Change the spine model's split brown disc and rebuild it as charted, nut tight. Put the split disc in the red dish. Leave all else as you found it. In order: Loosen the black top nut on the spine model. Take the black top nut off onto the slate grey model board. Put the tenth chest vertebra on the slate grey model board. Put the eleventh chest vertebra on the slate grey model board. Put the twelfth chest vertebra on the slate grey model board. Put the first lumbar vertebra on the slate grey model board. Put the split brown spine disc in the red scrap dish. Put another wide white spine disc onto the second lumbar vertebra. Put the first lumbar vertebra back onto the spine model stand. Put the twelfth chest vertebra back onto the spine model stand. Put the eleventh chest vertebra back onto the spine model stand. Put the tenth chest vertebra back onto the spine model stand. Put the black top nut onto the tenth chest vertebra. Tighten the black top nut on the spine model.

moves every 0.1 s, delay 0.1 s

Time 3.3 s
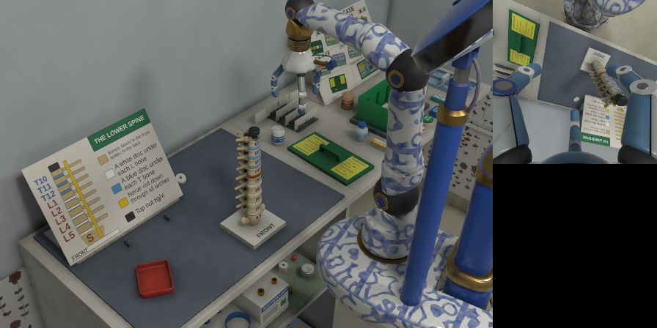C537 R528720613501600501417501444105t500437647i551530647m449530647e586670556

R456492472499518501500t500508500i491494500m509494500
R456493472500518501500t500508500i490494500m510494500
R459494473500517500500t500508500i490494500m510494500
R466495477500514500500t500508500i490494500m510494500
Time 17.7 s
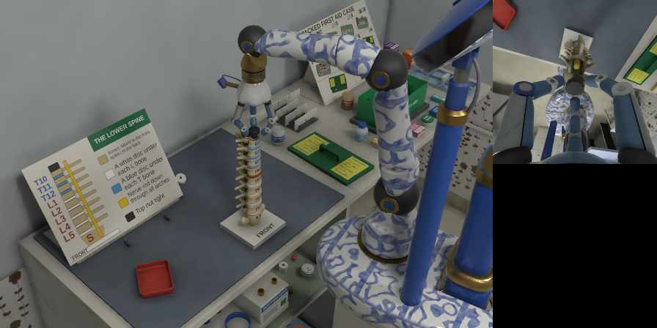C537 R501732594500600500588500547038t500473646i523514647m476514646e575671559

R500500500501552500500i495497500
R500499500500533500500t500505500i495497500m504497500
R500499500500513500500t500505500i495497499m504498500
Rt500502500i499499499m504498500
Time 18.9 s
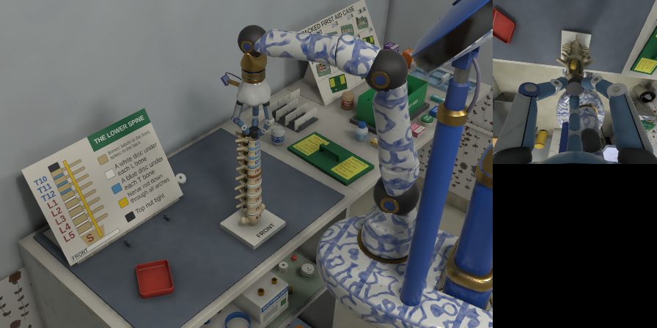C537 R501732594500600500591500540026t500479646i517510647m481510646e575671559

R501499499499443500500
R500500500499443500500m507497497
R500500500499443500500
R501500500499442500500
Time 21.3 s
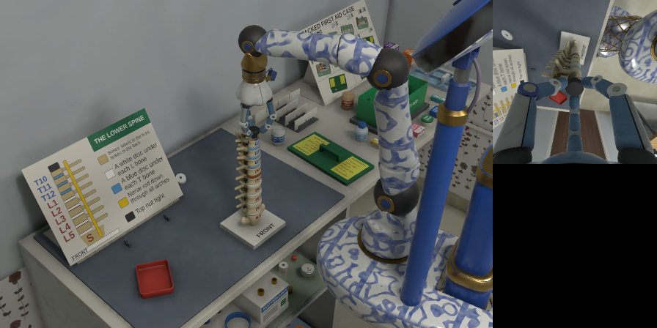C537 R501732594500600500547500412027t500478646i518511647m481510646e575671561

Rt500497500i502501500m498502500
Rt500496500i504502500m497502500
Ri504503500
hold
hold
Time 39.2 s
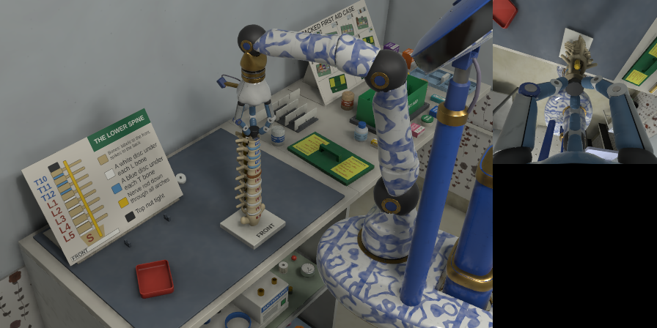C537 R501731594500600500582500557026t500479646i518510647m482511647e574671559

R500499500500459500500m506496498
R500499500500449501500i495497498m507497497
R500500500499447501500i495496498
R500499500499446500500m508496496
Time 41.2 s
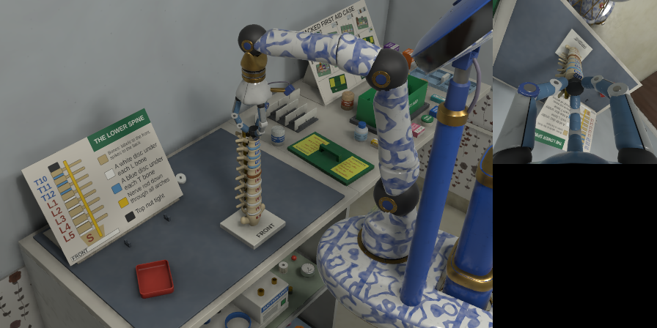C537 R501731594500600499446499416026t500479646i518510646m482511646e575671560

R500500500500446500500
R500500500499446500500
R500499500499450500500
R500497500500468501500
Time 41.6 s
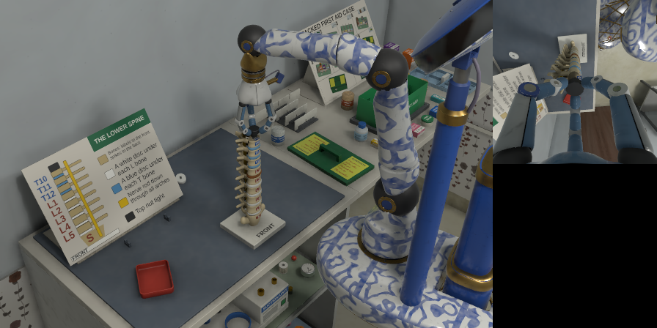C537 R501731594500600500529500404026t500479646i518510646m482511646e575671560

R500496500
R500497500500498500500t500504499i495497498m505496498
Rt500503499i496497498m504496498
hold
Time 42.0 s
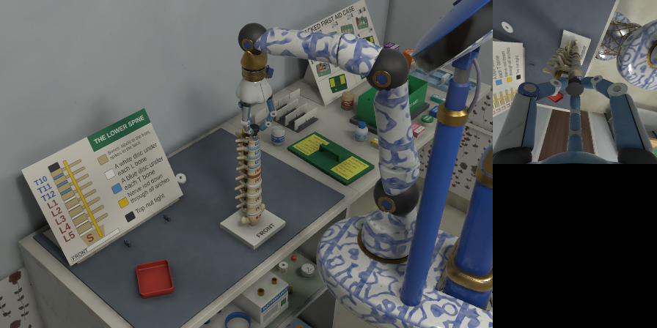C537 R501730594500600500555500417026t500479646i518510646m482511646e575671560

Ri496498499
R500498500t500505498i495497498m506496498
R501488501500501500500t500506498i493497497m507496497
R503478504500502500500i493496497
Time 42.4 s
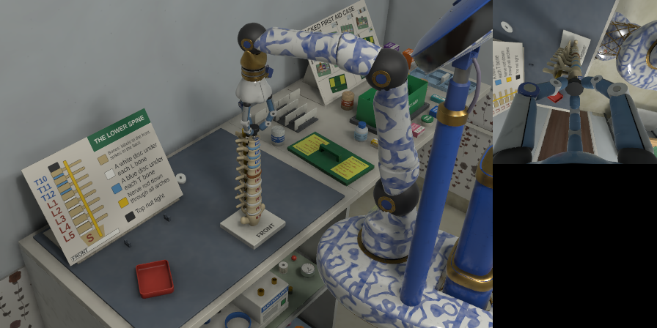C537 R501730594500600500555500417026t500479646i518510646m482510646e575671561

R513480517500506500500
R525490532500511500500t500506497i492495496m508494496
R532498541500515500500t500506498i493496497m507495497
R533502542500516500500
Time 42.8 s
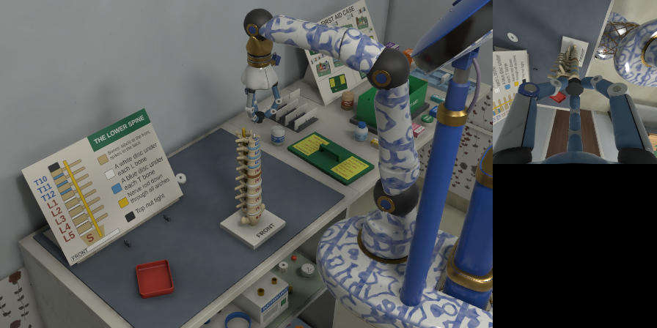C537 R506723601500600500548500412025t500479646i518510646m482511646e577671561

R533507542500517499500i492496497m508495496
R532511541500517499500t500508497i491495497m510494496
R531516539501518500500t500507497i493496497m509495496
R529520536501519500500i491495496m510494496
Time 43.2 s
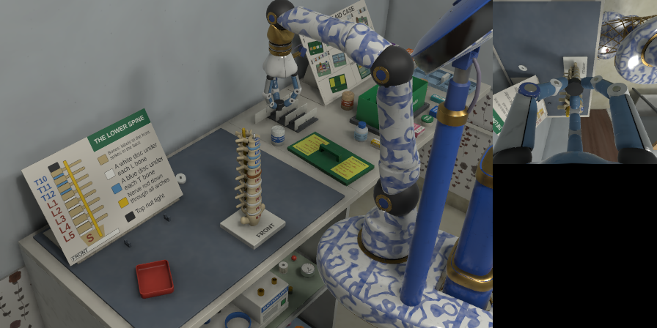C537 R519725617500600499528499404025t500479646i517510646m482510646e579671563

R526524532501519499500t500508496i490494495m511493495
R523528530500518499500
R520533526501518500500
R518537523501518500500t500508497
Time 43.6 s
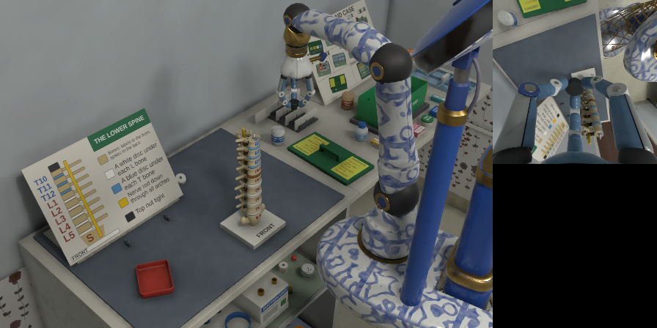C537 R531736633500600499498499400025t500479646i517510646m482510646e578672568

R516541519501519500500
R513545516501519500500e499504515
R510549511501518500500
R507551508501517500500
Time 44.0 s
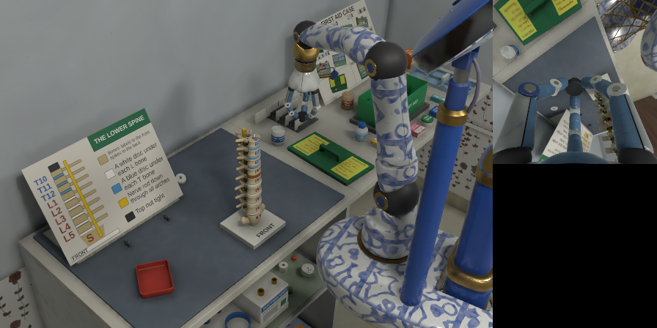C537 R538753642500600499471499404025t500479646i517509646m482510646e577673573

R504553505501517499500
R502553502501516499500
R501553500501515500500
R500553500500515501500
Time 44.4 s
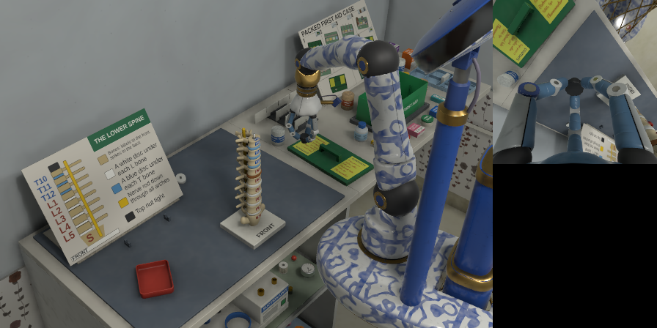C537 R540776645501600500448500415025t500479646i517509646m482510646e574676581

R500553500500515500500
R500552499501515500500
R499549498501514500500
R500544499501512500500
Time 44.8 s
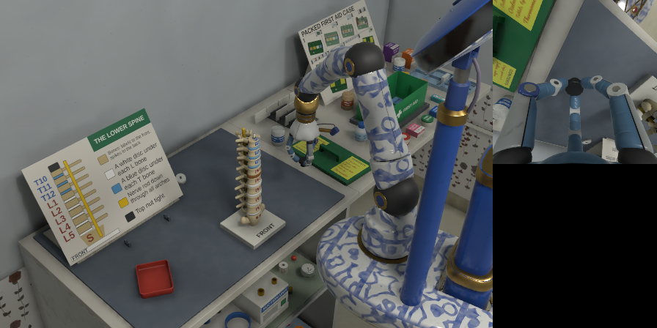C537 R540799645500600499431500428025t500479646i517509646m482510646e567682590

R500532500501508500500
R500520500501504500500
R500512499
R500510499t500506498i494497497m507495497
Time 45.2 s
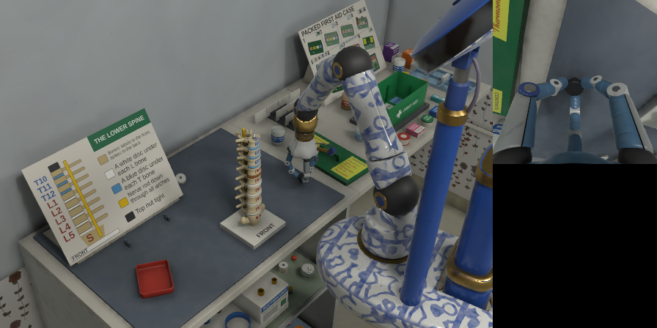C537 R540812645501600500422500437025t500479646i517509646m482510646e562688597

R500507500500500501500
hold
R500502500500500500500i492496497
Rt500507497i491495496m508494496
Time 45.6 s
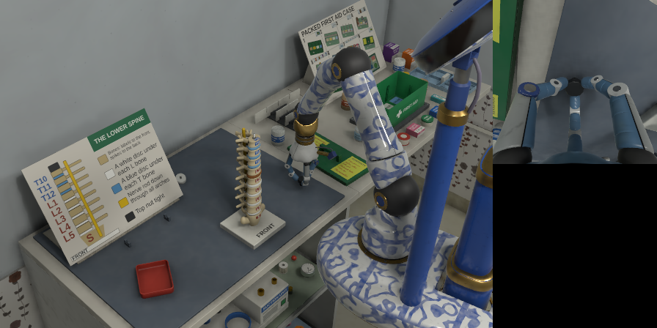C537 R541815645500600500422500438025t500479646i518510646m482510646e562689599

Rt500506498i492496497m507495497
Rt500502499i497499499m503498499
Rt500499500i501500500m499500500
Rt500499500i501501500m499501500
Rt500498500i502501500m498501500
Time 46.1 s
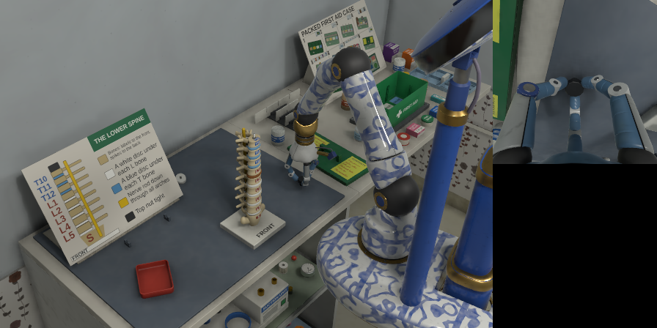C537 R541816645500600500422500438027t500478646i519510646m481511646e562690598

Rt500498500i502501500m498501500
Rt500495500i505503500m495503500
Rt500494500i506504500m494503500
hold
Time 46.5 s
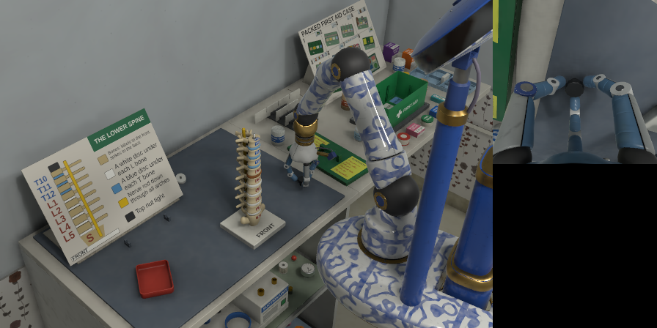C537 R540816645500600500422500438035t500474646i522512646m478513646e562690599

hold
R500498500
R500488500
R500475500500501500500t500497500i503502500m497502500
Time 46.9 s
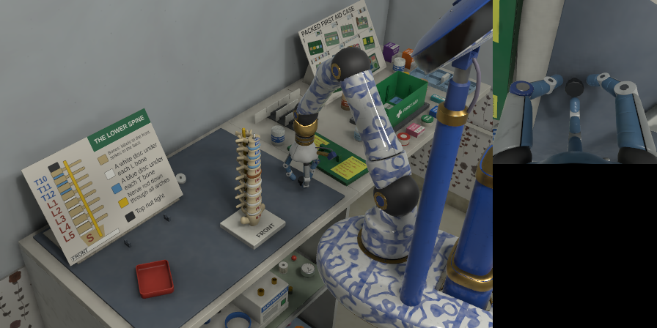C537 R540815645500600500422500438043t500471646i526515646m474515646e562690599

R500462500500505500500
R499453501500510500500
R500448501500513500500
R500446500499515500500
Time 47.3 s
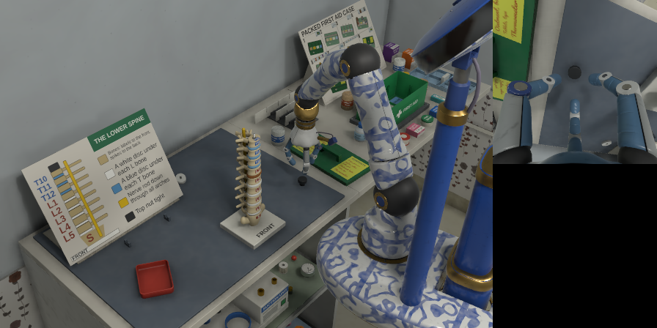C537 R540801645500600500417500444049t500468646i528516646m472516646e566683591

R500446500499516499500
R499447500499517499500
R498447498500517500500
R496447496500518500500
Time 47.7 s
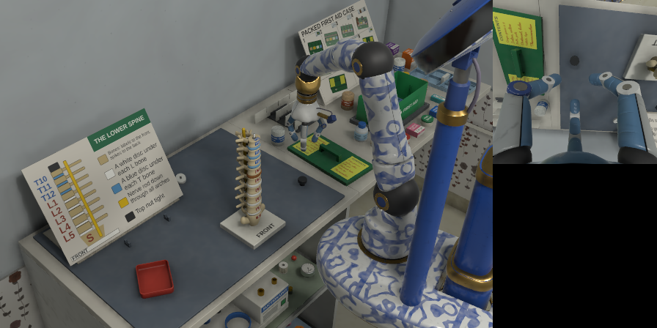C537 R540778645500600500407500464050t500468646i529516646m471516646e571677580

R494448492499518499500
R491451490499518499500
R489455486499519500500
R486458483499519500500
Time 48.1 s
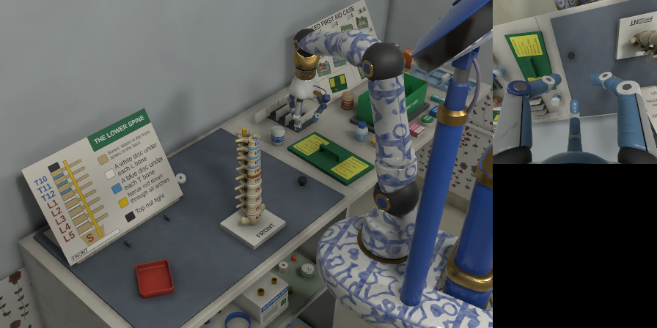C537 R538754641500600501400500492050t500468646i529516646m471516646e575673572

R483462479499519500500
R480465476500519500500
R478470472500519499500
R476474469499518499500
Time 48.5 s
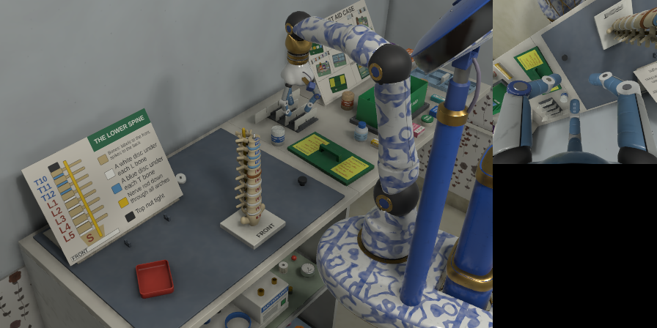C537 R531740633500600501401500517050t500468646i529516646m471517646e578672566

R473478466499518500500
R471482463500518500500
R469486459500518500500
R467491458499517500500
